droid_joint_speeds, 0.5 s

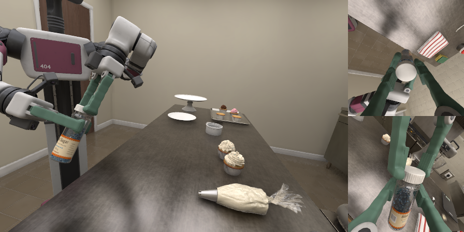R joints 51 3 45 -109 53 -95, 640 54 177, 46 83 -32, 86 -32 40, 36. L joints 69 18 45 -135 94 114, 626 73 218, 23 -46 -86, 96 22 14, 41. Torso joints 827. Camera 1045 44 318, -81 53 -27, 52 85 10

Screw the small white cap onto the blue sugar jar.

[0.00, 0.00, 0.00, 0.00, 0.00, 0.00, 0.70, 0.01, 0.00, -0.02, 0.00, -0.01, -1.94, 0.64, 0.000]
